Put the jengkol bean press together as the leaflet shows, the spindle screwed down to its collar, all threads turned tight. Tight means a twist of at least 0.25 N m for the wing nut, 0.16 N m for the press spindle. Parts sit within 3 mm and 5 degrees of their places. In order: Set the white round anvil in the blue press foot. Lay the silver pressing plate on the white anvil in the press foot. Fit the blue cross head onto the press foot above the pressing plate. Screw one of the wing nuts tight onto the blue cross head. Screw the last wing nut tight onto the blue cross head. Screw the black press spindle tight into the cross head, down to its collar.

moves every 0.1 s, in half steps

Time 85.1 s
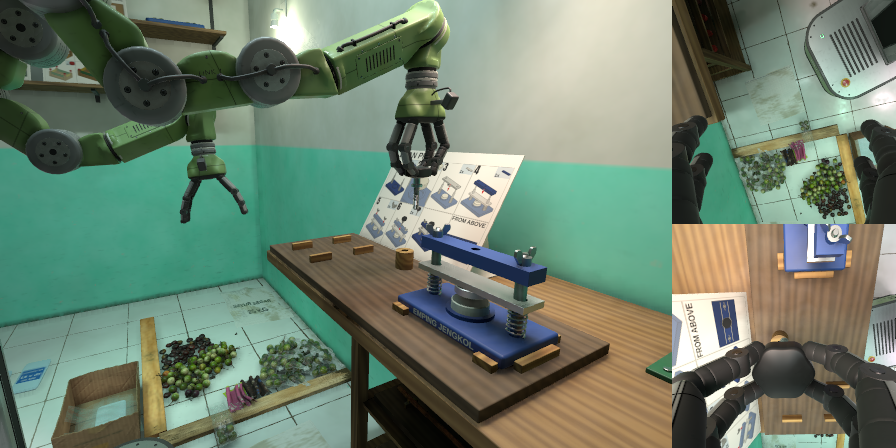C513 R542513432501600501412501453030t519477646i518523646m482524646r482475646e472475408 L422547483513599491403511480126t518574647i518426647m482426647r482574647e346506458

R521472391498500502500
R520484389
R520488389
R520490389
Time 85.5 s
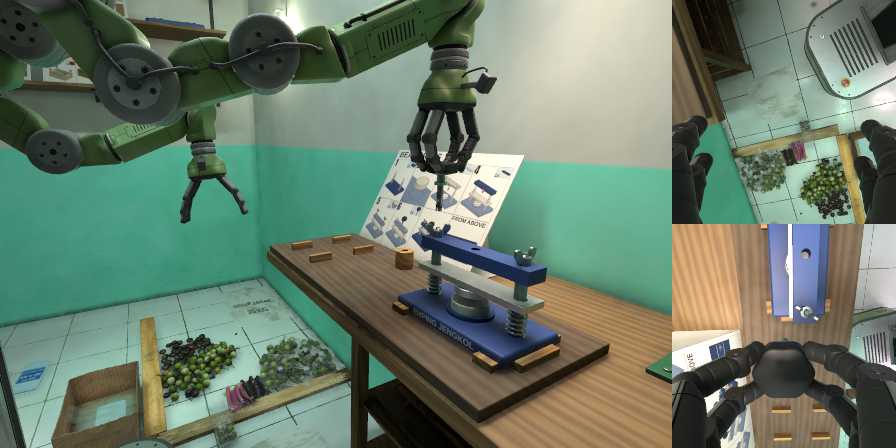C513 R547510408500600500412500453030t519477646i518523646m482524646r482475646e474470397 L422547483513599491403511480126t518574647i518426647m482426647r482574647e346506458

R521492391t499520492i501470487m501469487r501532486
R519496394
R515510406
R512524423
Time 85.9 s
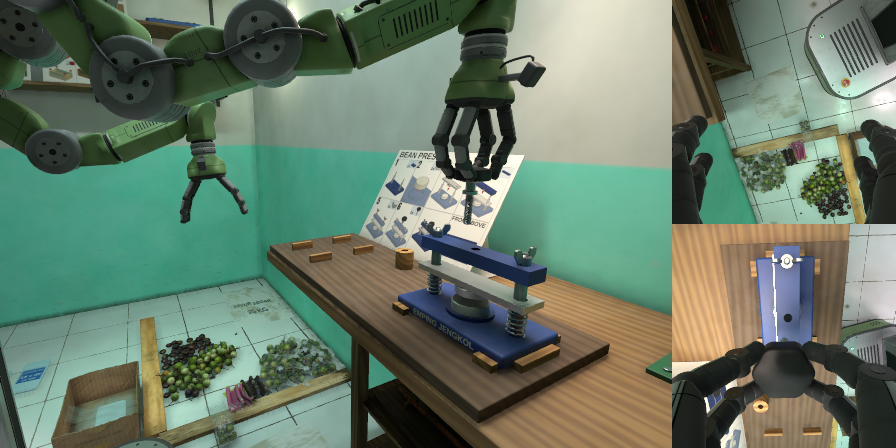C513 R551512387499600500412500453030t519477645i518523646m482524646r482475646e477469386 L422547483513599491403511480126t518574647i518426647m482426647r482574647e346506458

R507528454
R501524484
R498512498i501469486m501469486r501532486
hold
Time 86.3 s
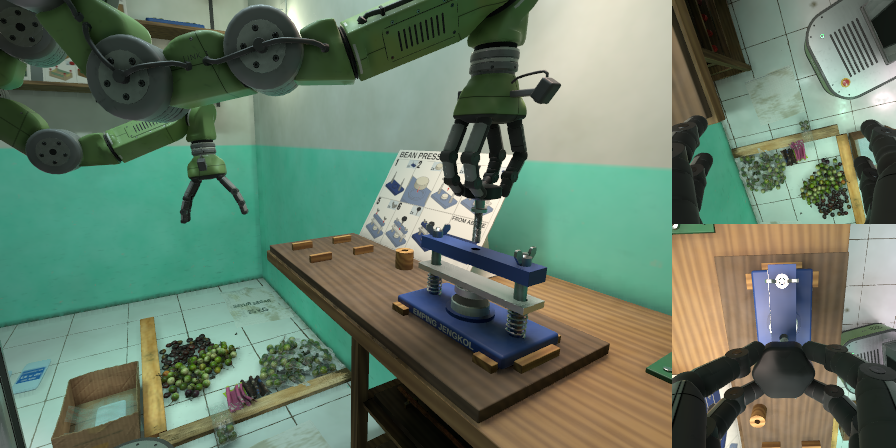C513 R552516383499600500412499453030t519477645i518523646m482524646r482475646e477472383 L422547483513599491403511480126t518574647i518426647m482426647r482574647e346506458

hold
Ri501469486m501469486r501532486
Ri501469486m501469486r501532486
Ri501469486m501468486r501532486
R496500501500500498500i501469486m501468486r501532486
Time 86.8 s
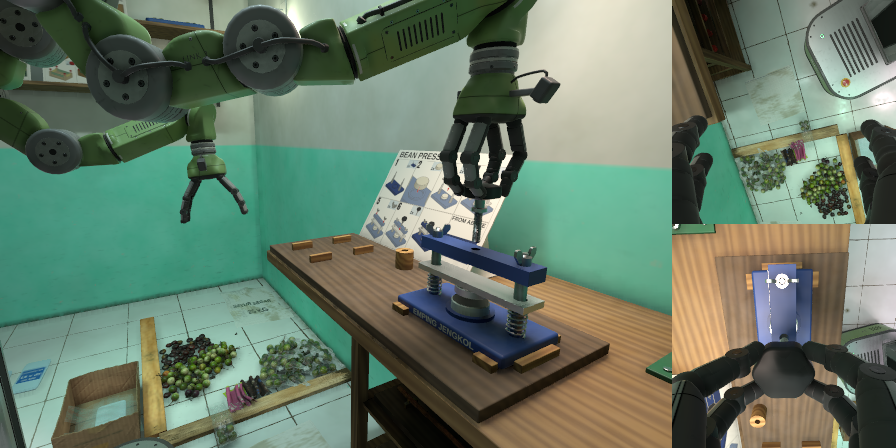C513 R552516383500600500412500453030t519477645i518523646m482524646r482475646e477472383 L422547483513599491403511480126t518574647i518426647m482426647r482574647e346506458

R496504499i501469486m501469486r501532486
R496508499500498498500i501469487m501469487r501532486
R496510499i501469487m501469487r501532486
R496514499t498520492i502469486m502469486r502532486
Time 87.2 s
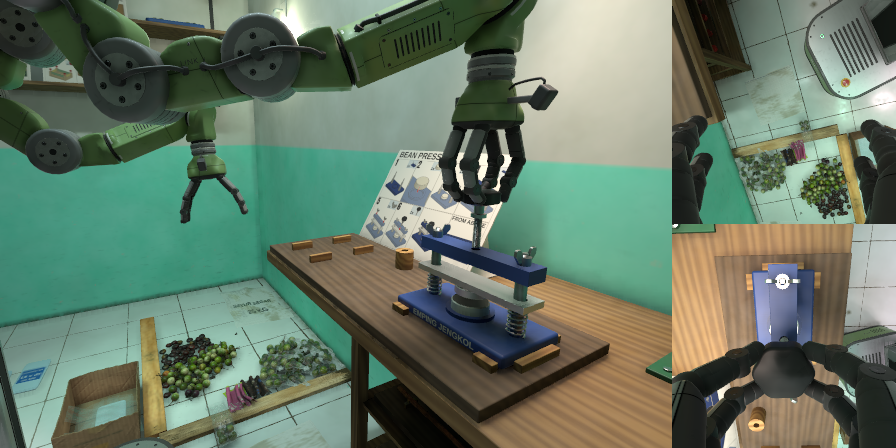C513 R552519382501600500412501452030t519477645i518523646m482524646r482475646e477474383 L422547483513599491403511480126t518574647i518426647m482426647r482574647e346506458

R498514498i502470486m502469486r502532486
R498520500i502470487m502469487r502532486
R496528501i502470487m502468486r502533486
R496530501t499521492i502469486m502468486r502533485
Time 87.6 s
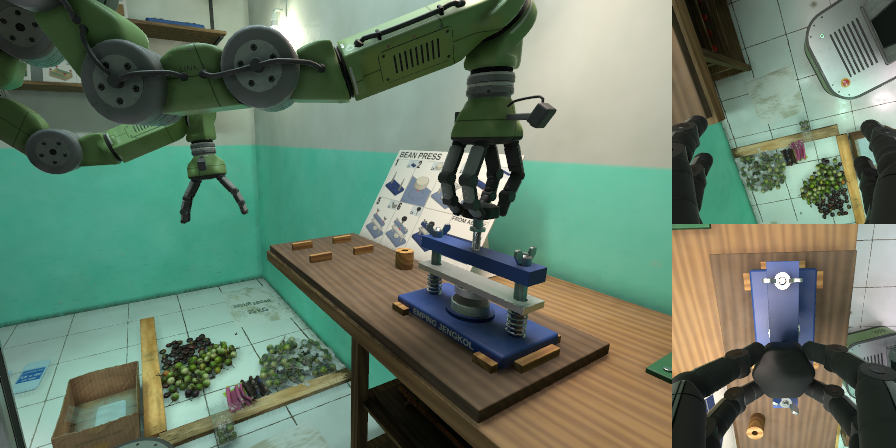C513 R552525382501600500412500452030t519477646i518523646m482524646r482475646e476478383 L422547483513599491403511480126t518574647i518426647m482426647r482574647e346506458

R496524499i502469486m502468486r502533485
R496512501500520500500i502469486m502468486r502533485
R496502501500552498500i502470487m502468486r502533486
R496502501500582498500i502470486m502468486r502532486
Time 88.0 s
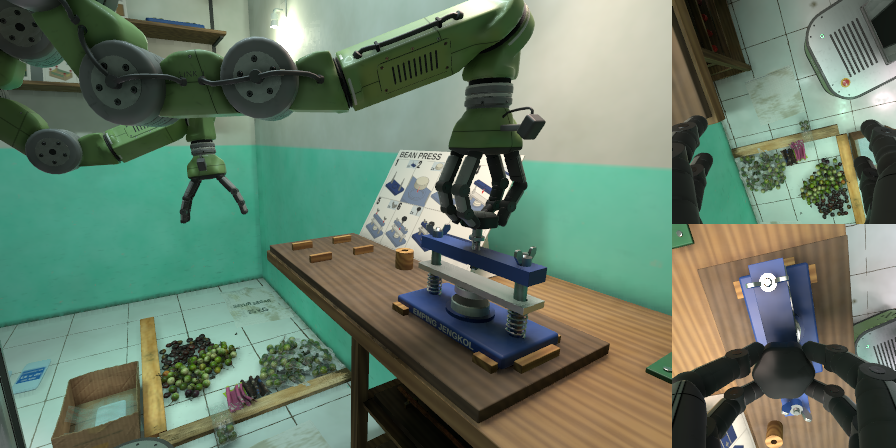C513 R552527382501600499403501476030t519477646i518523646m482524646r482475646e476481383 L422547483513599491403511480126t518574647i518426647m482426647r482574647e346506458

R498502500502602500500i502470487m502468486r502532486e504506499 Le502502502
R498502500502612500500i502470487m502468487r502532486
R498502500502614500500t499520492i502470487m502468487r502532486
R498502500500614500500i502470487m502468487r502532486
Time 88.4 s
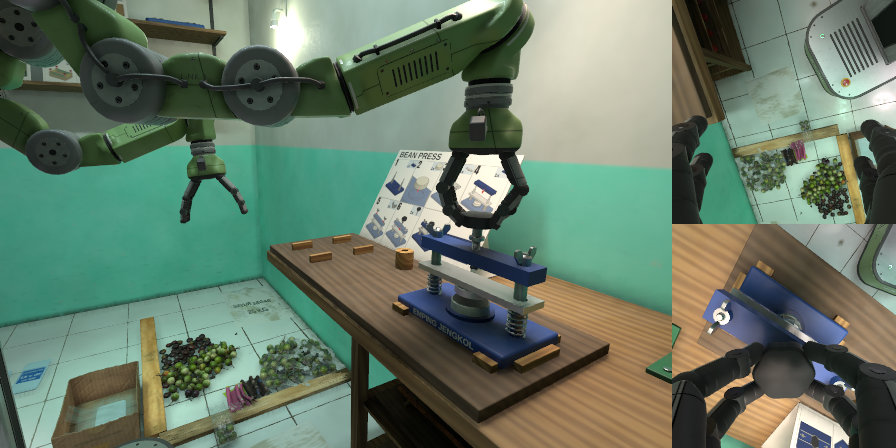C513 R552527382501600500416501554030t519477646i518523646m482524646r482475646e477483383 L422547483513599491403511480126t518574647i518426647m482426647r482574647e346506458

R498502500500612500500i502470487m502468486r502532486
R498502500502586500500i502470487m502468486r502532486
R498502500502542500500i502470487m502468486r502532486
R498500500500512500500i502470487m502468486r502532486
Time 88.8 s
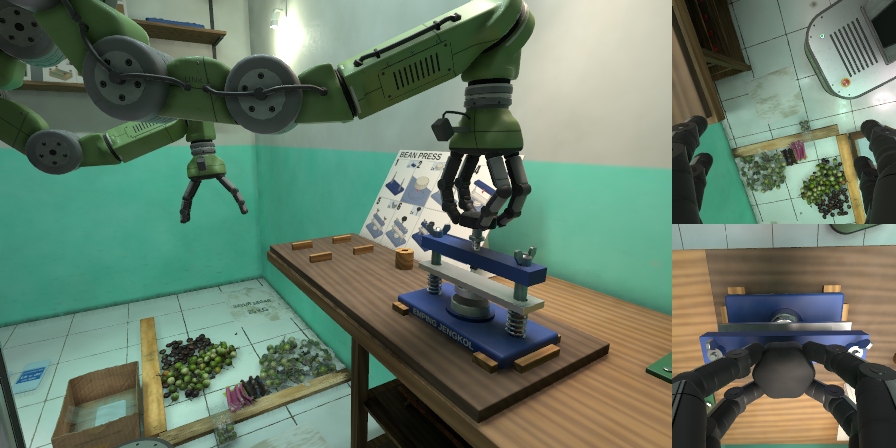C513 R552527382501600500451501587030t519477646i518523646m482524646r482475646e477486383 L422547483513599491403511480126t518574647i518426647m482426647r482574647e346506458

Ri502470487m502468486r502532486
Ri502470487m502468486r502532486
R498502500t499511497i501484495m501483495r501517495
R498504500t500501500i500499500m500499500r500501500
Rt500499500i500501500m500501500r500499500
Rt500498500i500501500m500501500r500499500
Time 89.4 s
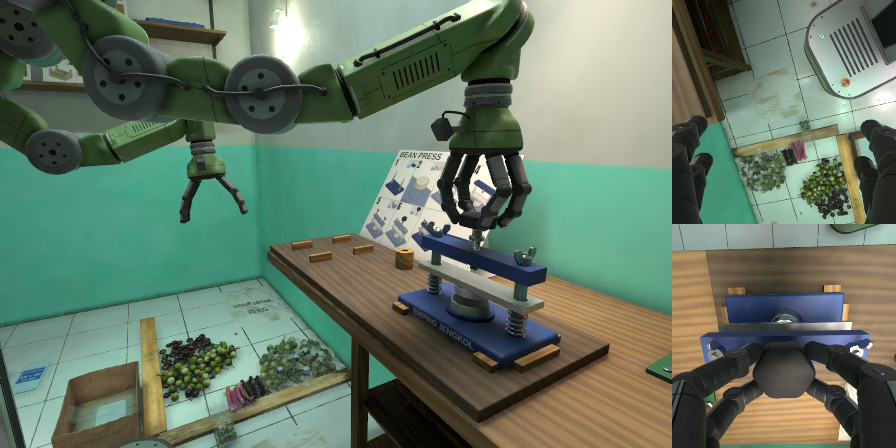C513 R552527382501600500452501588034t519475646i518525646m482527646r482473646e477486383 L422547483513599491403511480126t518574647i518426647m482426647r482574647e346506458

Rt500498500i500501500m500501500r500498500
Rt500498500i500502500m500502500r500498500
R498500500t500494500i500506500m500505500r500495500
R498494498t499493500i500506500m500506500r500495500
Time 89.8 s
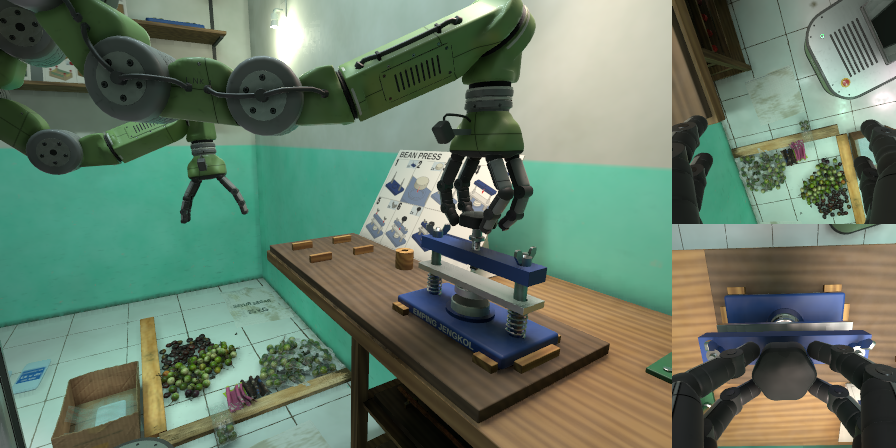C513 R552528382501600500452501588042t519471646i518529646m482530646r482470646e477486383 L422547483513599491403511480126t518574647i518426647m482426647r482574647e346506458

R509492517500500500500i500506500m500503500r500497500
R528494550t500498500i500502500
R514496546
R462498506t500507500 L498500502
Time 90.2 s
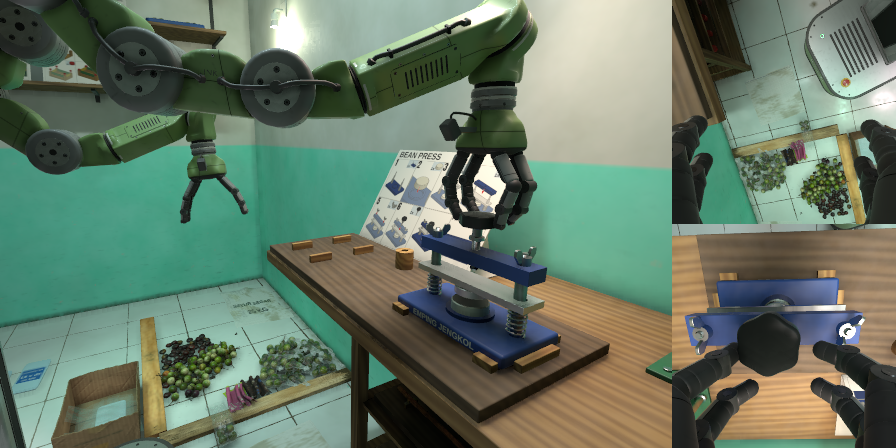C513 R556527388501600499452501588060t518457647i518533646m482532646r482468646e481483386 L423547483513599491403511480126t518574647i518426647m482426647r482574647e346506458

R422498470t500512500r500500501
R405498453502502502500t500516499
R437498447t500504499i500496500m500496500r500509499
R498500448t500506498i500482496m500482496r500527495
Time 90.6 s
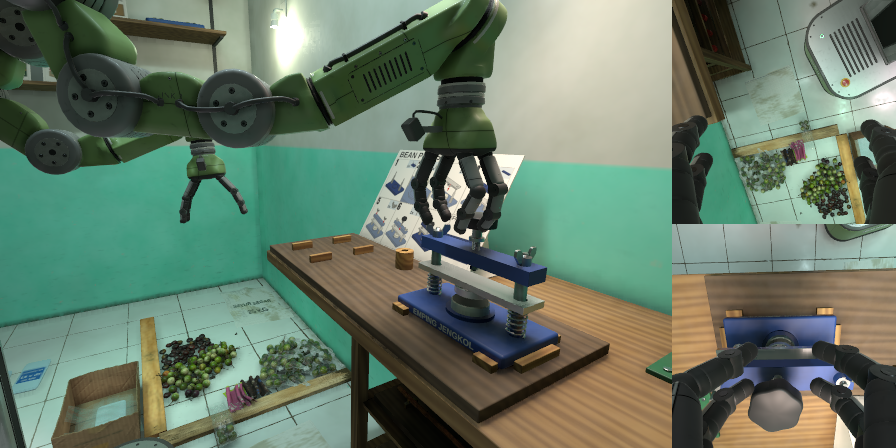C513 R542527378501600500452501588045t519470646i518531646m482530646r482466647e469490382 L422546483513599491403511480126t518574647i518426647m482426647r482574647e346506458

R552500469t500498500i500500501m500501500r500504499
R579504510i500504501
R589504536t500496501r500492502
R589504546m500489500
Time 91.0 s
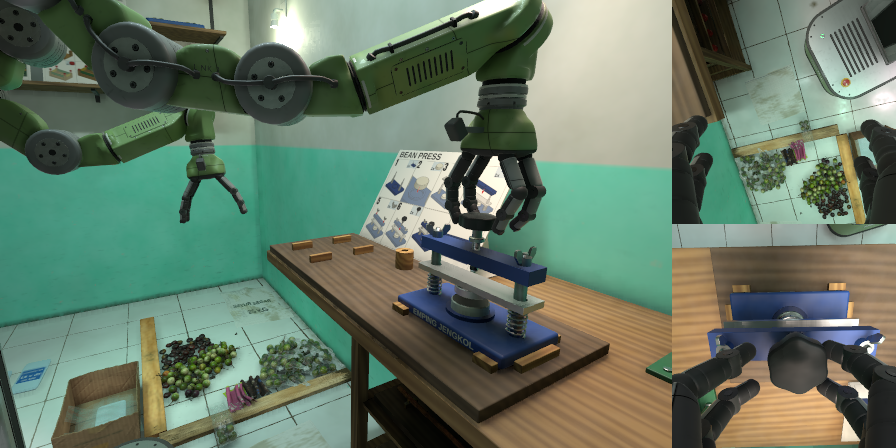C513 R557527382499600501452499588058t519469646i518542647m482535646r482469646e481483382 L422547483513599491403511480126t518574647i518426647m482426647r482574647e346506458

R555500550m500493500
R494498550i500488499m500497500
R442496530i500495499m500499500
R416494491i500499500m500501500
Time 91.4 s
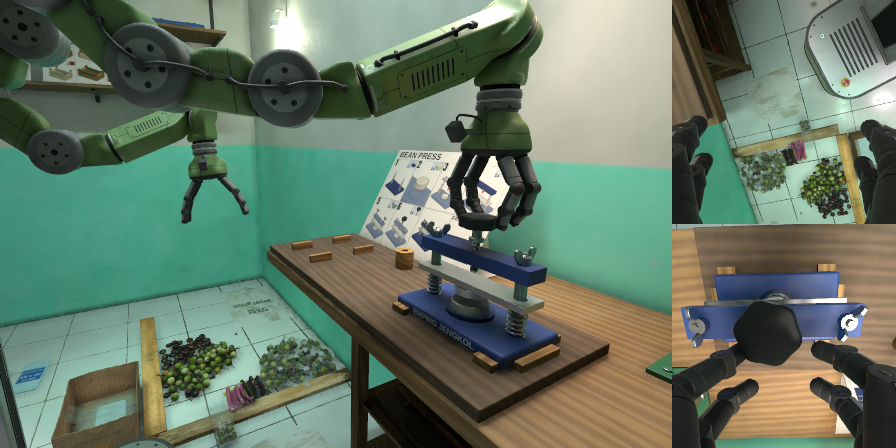C513 R556528388501600499452501588058t518458647i518531646m482531647r482468647e482483387 L423547483513599491403511480126t518574647i518426647m482426647r482574647e346506458

R407498462t501506499
R405498453t501514499
R441500449r500510499
R502500449t500501500r500513499
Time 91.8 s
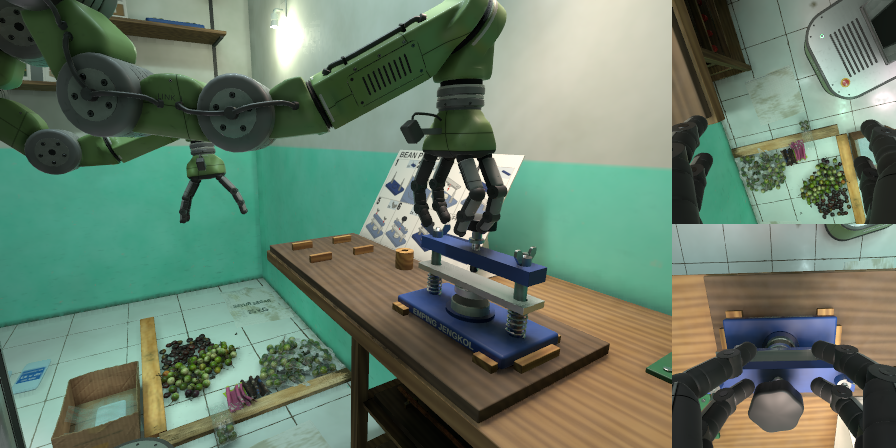C513 R542527378501600500452500588046t519470646i518532647m482532647r482466647e469492382 L422546483513599491403511480126t518574647i518426647m482426647r482574647e346506458

R552500469r500505499
R577502510r500501500
R585502539m500493500r500499500
R587502547t500499500m500486499
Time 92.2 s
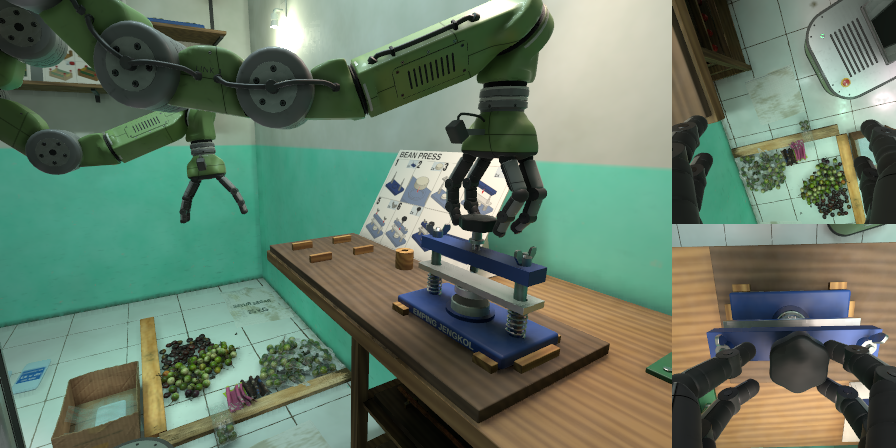C513 R558528382499600501452499588059t519469646i518543647m482535647r482469646e482484382 L422547483513599491403511480126t518574647i518426647m482426647r482574647e346506458

R553498550i500490499m500492499
R494498552i500487499m500498500
R442498530i500495499
R418496491i500499500
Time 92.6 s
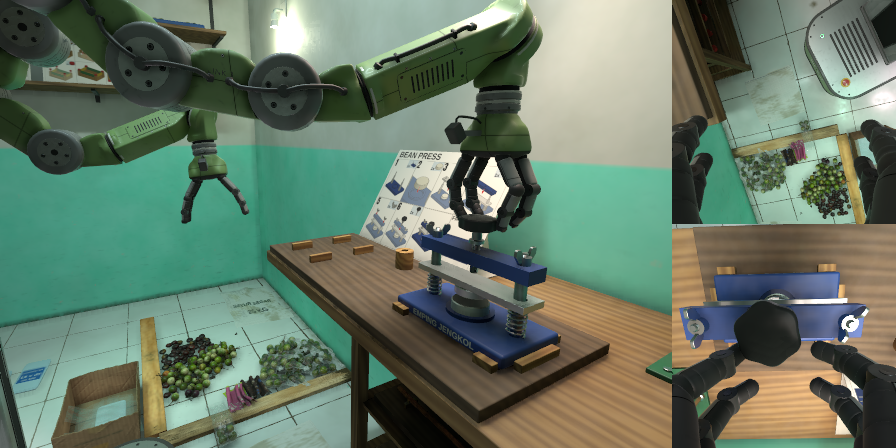C513 R556528388501600499452501588057t518458647i518531646m482531647r482468646e482484387 L423547483513599491403511480126t518574647i518426647m482426647r482574647e346506458

R407498462t500506499m500501500
R405498453t501514499
R439500451
R502500451t500501500i500501500r500513499
